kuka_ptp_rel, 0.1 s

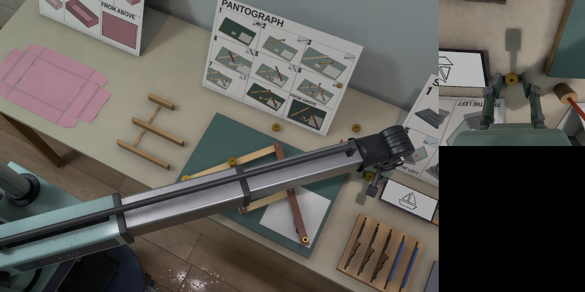R joints -45 87 255 255 0 -87 -52, 734 686 17, 0 0 -100, -99 -12 0, 40. Torso joints 605. Base. Camera 617 131 1239, -23 33 -92, 87 48 -5

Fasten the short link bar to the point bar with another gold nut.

GRIP(0.4)
